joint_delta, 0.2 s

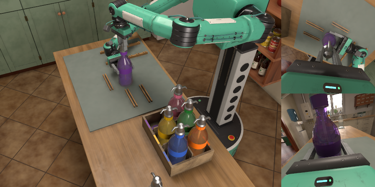R joints 41 37 -56 80 -33 59 -98, 602 -76 109, -5 100 0, 100 5 2, 79. L joints 103 3 -99 76 -77 89 86, 602 -82 254, -1 7 -100, 25 -97 -7, 27. Torso joints 706. Base. Camera 979 984 1055, -28 -64 -71, -91 42 -2

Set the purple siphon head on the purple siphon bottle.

R499500502499502502499490 L485526518530482471359474 B500500500
